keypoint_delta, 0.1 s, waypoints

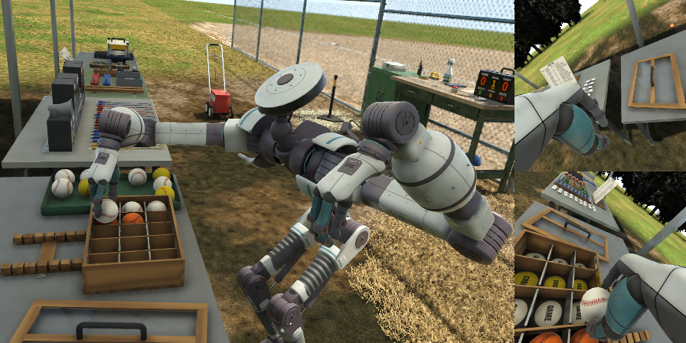R -398 609 1195, 1 100 0, -18 0 -98, 43, tips 21 14 153, 21 101 154, 9 56 78. L 186 417 783, 1 100 -1, 72 0 69, 15, tips 21 -40 154, 34 -75 155, 9 -75 155. Base. Camera 756, 3 36 93, 100 -10 0

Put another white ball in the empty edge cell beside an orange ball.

R507522484498501484502500514t500512499i501488499m500500500 L500499500504501505498501499t500500500i500500500m500501500 B500500500
